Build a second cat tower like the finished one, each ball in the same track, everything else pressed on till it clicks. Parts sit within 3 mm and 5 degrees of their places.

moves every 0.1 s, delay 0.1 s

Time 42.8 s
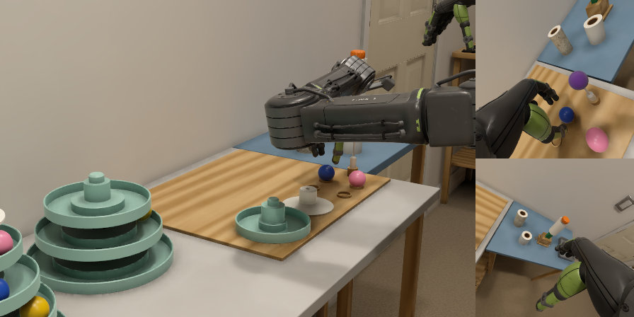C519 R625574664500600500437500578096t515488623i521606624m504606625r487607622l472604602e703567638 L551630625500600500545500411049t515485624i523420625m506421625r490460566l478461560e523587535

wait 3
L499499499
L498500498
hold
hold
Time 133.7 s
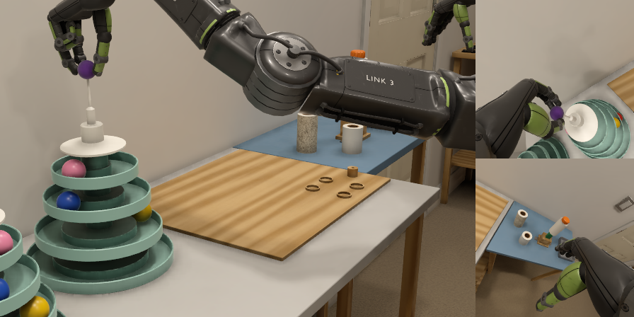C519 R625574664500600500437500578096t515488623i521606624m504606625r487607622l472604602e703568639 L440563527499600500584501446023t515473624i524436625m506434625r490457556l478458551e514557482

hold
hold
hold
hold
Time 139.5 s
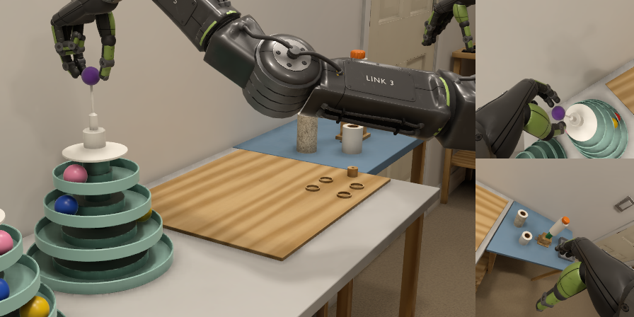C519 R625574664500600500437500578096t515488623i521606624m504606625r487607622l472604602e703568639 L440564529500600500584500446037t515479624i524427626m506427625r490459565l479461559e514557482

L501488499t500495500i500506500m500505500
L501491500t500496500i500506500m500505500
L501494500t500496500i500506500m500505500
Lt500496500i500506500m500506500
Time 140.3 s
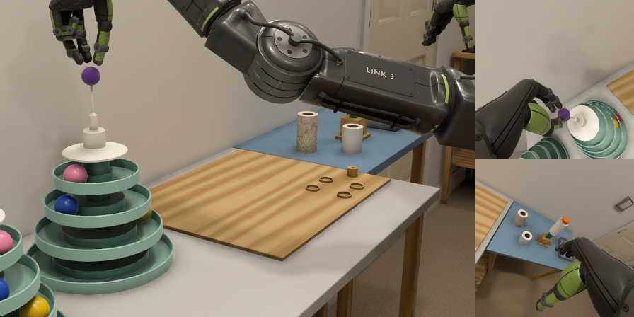C519 R625574664500600500437500578096t515488623i521606624m504606625r487607622l472604602e703568639 L440559528500600500584500446013t515469625i524441626m506441626r490459565l479461559e514553485

Lt500499499i500501499m500501499
Lt500495498i500503498m500503498l500499499
Lt500498500i500500499m501500500l500499500
Li500499501m500500501
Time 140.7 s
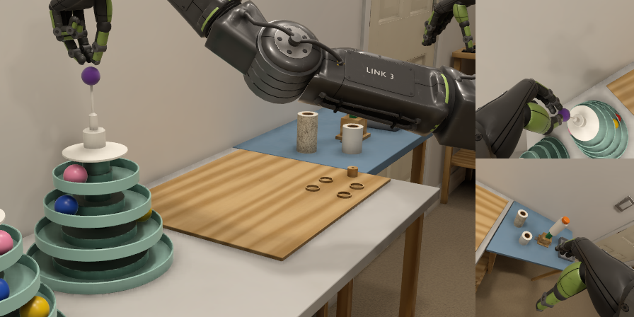C519 R625574664500600500437500578096t515488623i521606624m504606625r487607622l472604602e703568639 L440559528500600500584500446003t515463623i524445624m506445624r490459565l479461559e514553485

L501499499i500498501m500499501
hold
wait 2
L501501500
L501504500
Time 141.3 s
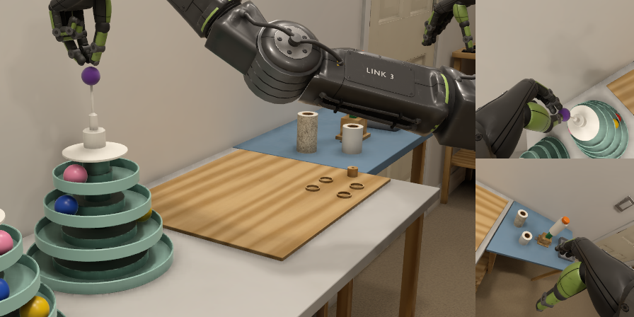C519 R625574664500600500437500578096t515488623i521606624m504606625r487607622l472604602e703568639 L440559528500600500584500446004t515463624i524444625m506444625r490459566l478460559e514553485

L501506499
L501507499
L500507499
L500509499t499500500
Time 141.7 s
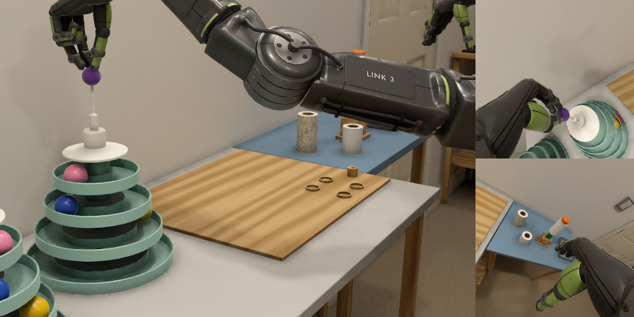C519 R625574664500600500437500578096t515488623i521606624m504606625r487607622l472604602e703568639 L440561528499600500584501446004t516463624i524444625m506444625r490459566l478460559e514555484

L499509499
hold
hold
Lm500499502
Lt499499500
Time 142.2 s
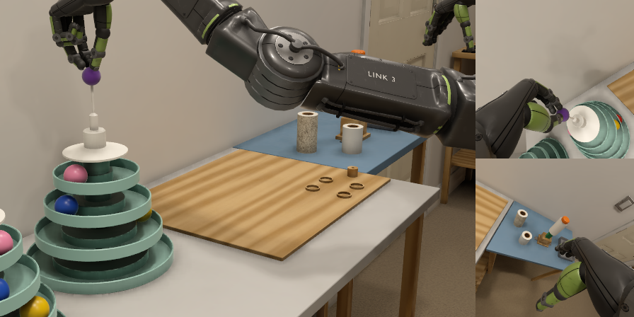C519 R626574664500600500437500578096t515488623i521606624m504606625r487607622l472604602e703568639 L440561529499600501584502446004t515463624i524444625m506444624r490459566l478460559e514556484

L498509498
L497511498
L497513498
L496516498
L495519497m501498503
L495521497
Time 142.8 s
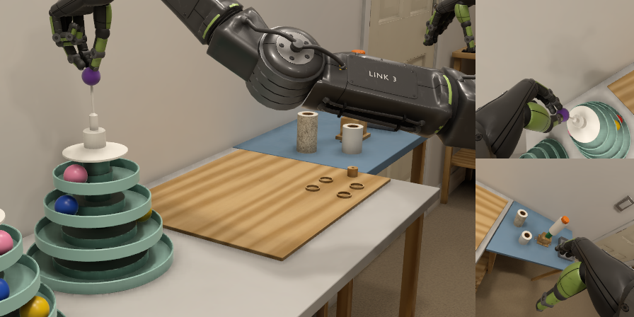C519 R626574664500600500437500578096t515488623i521606624m504606625r487607622l472604602e703568639 L440561529498600501584502445004t515463625i524444625m506444624r490459566l478460559e514556484

L494522496
L494522497
Lt498498500
L495522498
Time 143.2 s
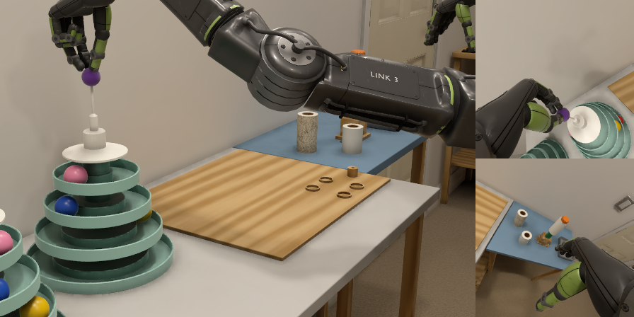C519 R626574664500600500437500578096t515488623i521606624m504606625r487607622l472604602e703568639 L439562528498600502584503445006t516464625i524443625m507442626r490459566l478460559e514556483

Lt497498500
Lm500504499
L494521498i500502500m500505498
L496516499
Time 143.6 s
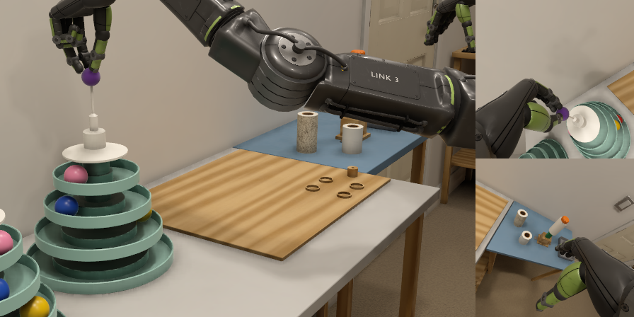C519 R626574664500600500437500578096t515488623i521606624m504606625r487607622l472604602e702568639 L440562528498600502584503445007t515462624i524442625m507439628r490459566l478460559e514556483

L498510499t498505500i500496500m499500497
L500504500t498517500i501484500m499488497
L501499501t498521499i501481499m499486496
L502497500t499522500i500486499m500489499
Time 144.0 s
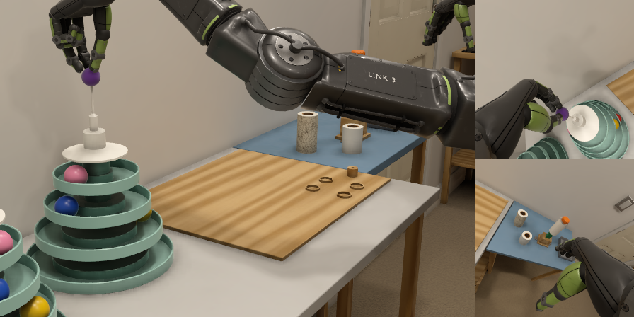C519 R625574664500600500437500578096t515488623i521606624m504606625r487607622l472604602e703568639 L440562528500600500584501446011t514464624i524438626m506438626r490459566l478460559e514556484

L503495499t501507500i499497500m500497500
L503496499t502499500
L502498500t501495501
L500501500
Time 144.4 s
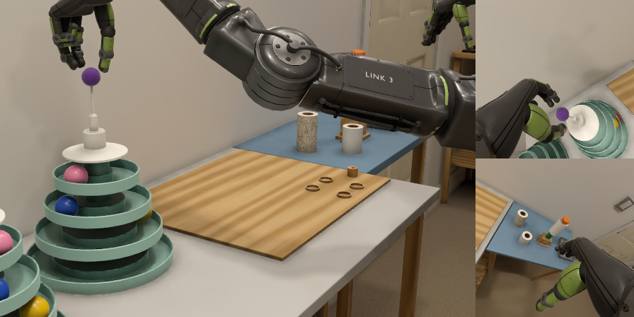C519 R625574664500600500437500578096t515488623i521606624m504606625r487607622l472604602e703568639 L440561528500600500584500446040t514482624i524426625m506427625r490459566l478460559e514555484

L500502500i500501500
L501504500t500499500
L501505500
L501506499
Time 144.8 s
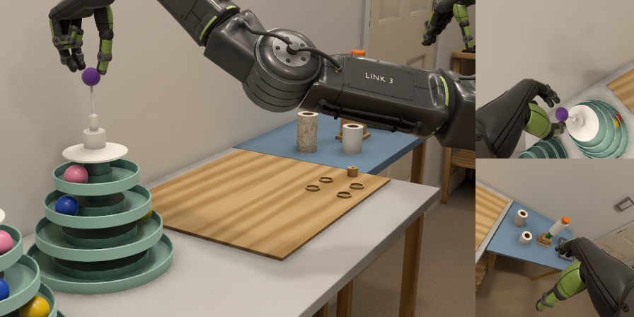C519 R625574664500600500437500578096t515488623i521606624m504606625r487607622l472604602e703568639 L440563529500600500584500446036t515479625i524428626m506428625r490459566l478460559e514556484

L502506499t500494500i500506500m500504501
L502505499
L501503500i500506500m500505500
L501501500i500506500m500506500
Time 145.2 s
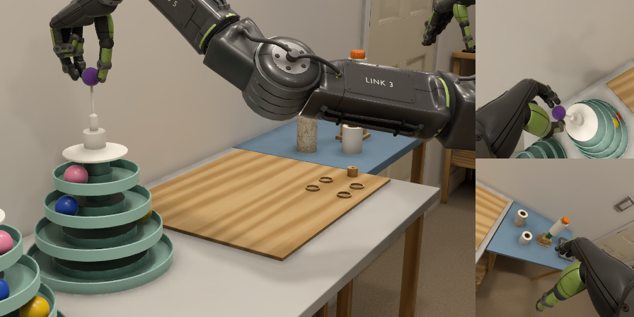C519 R625574664500600500437500578096t515488623i521606624m504606625r487607622l472604602e703568639 L440566528500600500584500446029t515475625i524432626m506430626r490459566l478460559e513559482

Lt500500499i500501500m500506500
Lm500505500
Lt501495499i500504499m500501499
Lt501489498i499507498m500502498r500500499l501500499
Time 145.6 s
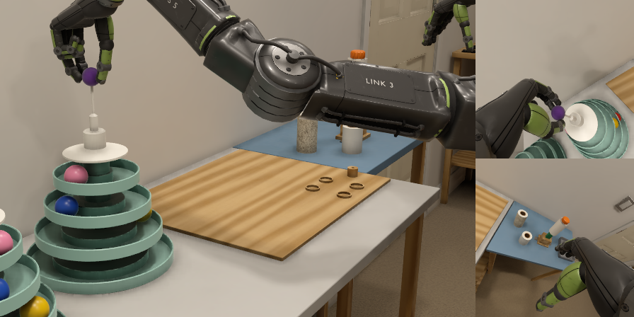C519 R625574664500600500437500578096t515488623i521606624m504606625r487607622l472604602e703568639 L440566529500600500584500446026t514476624i524434626m506436626r490459566l478460559e513559481

Lt502485497i499508498m500504498r500500497l501500497
L501498500t501487497m500505498
L502496500r500500497
Lt501487497i499508498r500500497l500500498
L502495500t502486497m500506498l500500498
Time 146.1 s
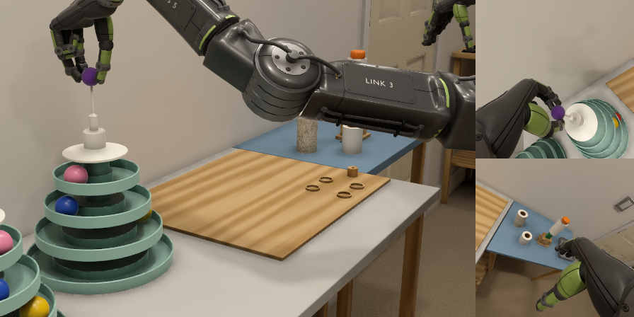C519 R625574664500600500437500578096t515488623i521606624m504606625r487607622l472604602e703568639 L440566529500600500584500446023t514474624i524435626m506436625r490459563l479460557e513559482

Lt502484496i498509498r500500497l500500498
Lm500507498r500499497l501499498
Lt502483495i498510497m500507497l501499498
Lr500499497l500499498
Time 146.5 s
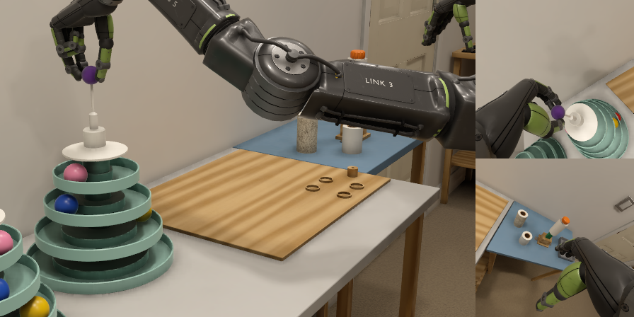C519 R625574664500600500437500578096t515488623i521606624m504606625r487607622l472604602e703568639 L440565529500600500584500446023t514473624i524435626m506436625r490459559l479460554e513558482

Ll500499498
L502495500r500499498
L502493500
L502492500
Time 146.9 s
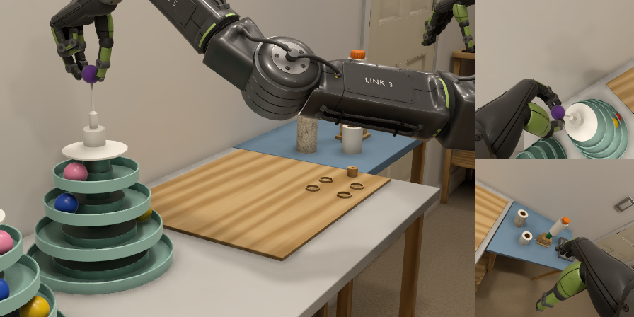C519 R625574664500600500437500578096t515488623i521606624m504606625r487607622l472604602e703568639 L440565529500600500584500446023t514473624i524435626m507436625r490458556l479459551e513558482

L502493500
L502494499
hold
L501500500
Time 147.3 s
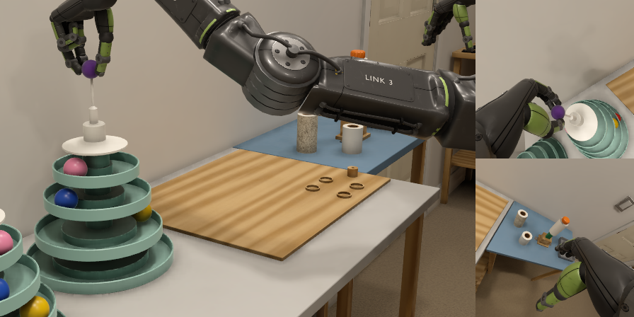C519 R625574664500600500437500578096t515488623i521606624m504606625r487607622l472604602e703568639 L440563529500600500584500446023t514473624i524435626m507436625r490458556l479459551e513557483

L501503500
L501504499
L501504499
L502503500
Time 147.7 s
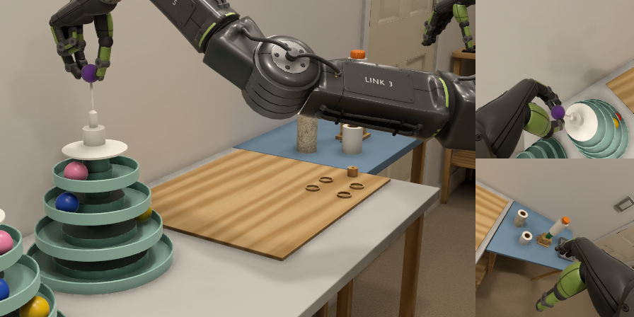C519 R625574664500600500437500578096t515488623i521606624m504606625r487607622l472604602e703568639 L440565528500600500584500446023t514473624i524435626m507436625r490458556l479459551e513558482

L502501500
L501500500
hold
hold
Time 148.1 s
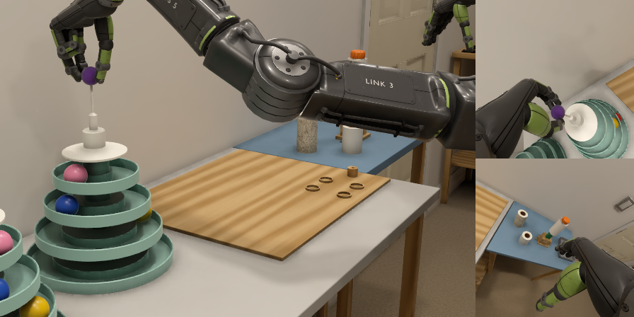C519 R625574664500600500437500578096t515488623i521606624m504606625r487607622l472604602e703568639 L440566529500600500584500446023t514473624i524435626m507436625r490458556l479459551e513559482

L501498500
hold
hold
Lt503484496m499507498r499499499l500500499
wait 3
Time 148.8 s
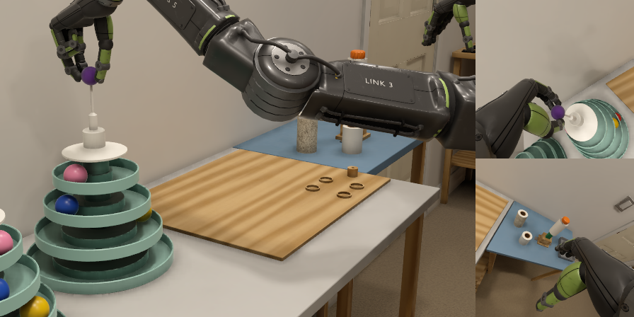C519 R625574664500600500437500578096t515488623i521606624m504606625r487607622l472604602e703568639 L440566529500600500584500446023t514473624i524435626m506436625r490457556l478458550e513559482

hold
Lm500506498
L501499499t501492499i499505499m500503499
L501501499t500501500i500499500m500499500
Lt500502500i500497500m500498500
Lt500504500i500495500m500496500
L501501499t500505500i500493500m500493500r500502502l500501502
Lt501504500i500495500r500501503l500502505
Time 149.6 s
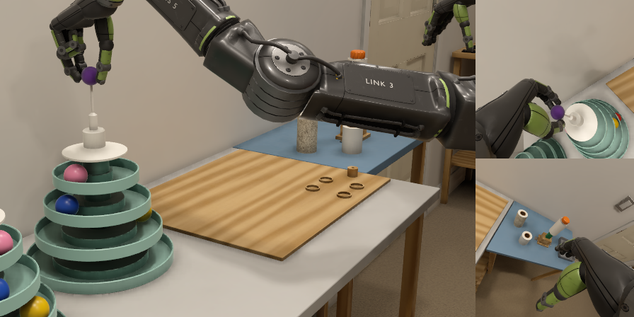C519 R625574664500600500437500578096t515488623i521606624m504606625r487607622l472604602e703568639 L440566529500600500584500446028t514476624i524432626m506434625r490457555l478459550e513559482

Lt501501500i500498500r500502507l500501504
Ll501501506
hold
Lr500500502l501501504
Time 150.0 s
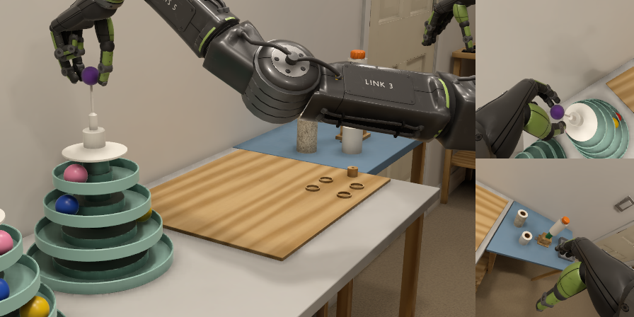C519 R625574664500600500437500578096t515488623i521606624m504606625r487607622l472604602e703568639 L440567528500600500584500446036t515479625i524428626m506428625r490459562l478460555e513559481

L501498500r500500502
L501497500r500500502
L502492500r500500502
L502487499t500498500i500503500m501501500
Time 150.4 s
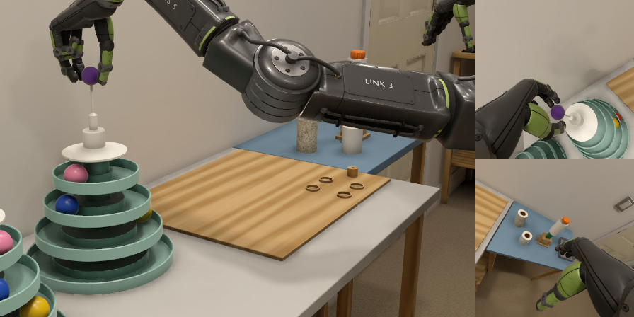C519 R625574664500600500437500578096t515488623i521606624m504606625r487607622l472604602e703568639 L440566528500600500584500446036t515478625i524428626m506428625r490460565l479461559e513559482

L502484499t500494500i500506500m501505500
L502485499i500507500
L502488500t500495500i500507500m500505500
L502492500t500495500i500507500m500505500
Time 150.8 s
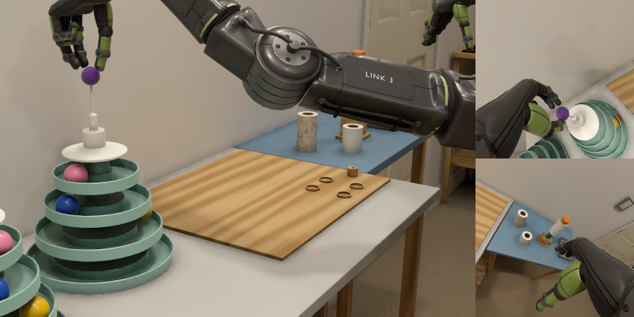C519 R625574664500600500437500578096t515488623i521606624m504606625r487607622l472604602e703568639 L440560528500600500584500446025t515473625i524434626m507432625r490460566l479461559e514555484

L501496499t500496500i500507500m500505500
Lt500496500i500507500m500505500
Lt500495500m500505500
Lt500495500m500505500
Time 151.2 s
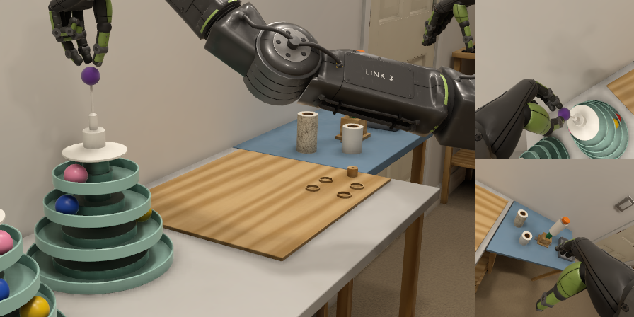C519 R625574664500600500437500578096t515488623i521606624m504606625r487607622l472604602e703568639 L440559528500600500584500446013t515469625i524442626m507438625r490460566l479461559e514554486

Lt500495500m500505500
Lt500497499i499502499m500502499
L501500500t500492497i499504498m499504498r500500498l500499498
L501501500t500499500i500499500m500501500r500500501l501500500
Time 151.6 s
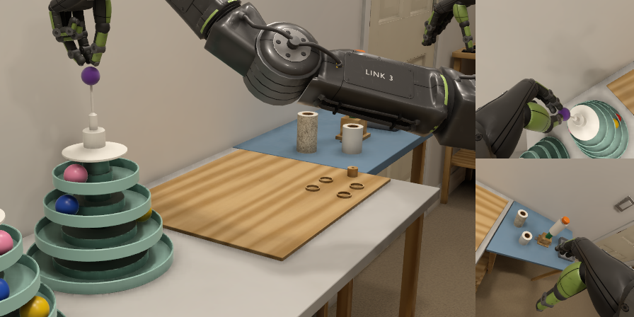C519 R625574664500600500437500578096t515488623i521606624m504606625r487607622l472604602e703568639 L440559528500600500584500446004t515463624i524445625m507443625r490460565l479461559e514554486

Lr500500501l500500501
hold
L502499499
hold
